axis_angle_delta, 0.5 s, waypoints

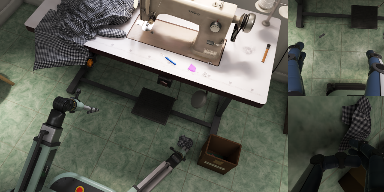R 707 -434 10, 50 -18 -85, 80 -29 53, 0, tips 0 28 104, 12 35 146, -12 35 147. L 589 170 522, 47 0 -88, -1 -100 0, 126, tips 0 75 145, 12 -74 147, -12 -74 147. Camera 147 -354 1716, 45 18 -87, 38 -93 0

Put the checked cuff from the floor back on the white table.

right position: 0.0 0.0 -0.3; thumb: 0.0 0.0 0.0; index: 0.0 0.0 0.0; middle: 0.0 -0.1 0.0
left position: 0.0 0.0 0.0; rotation: 0.53 0.39 0.75 0.3
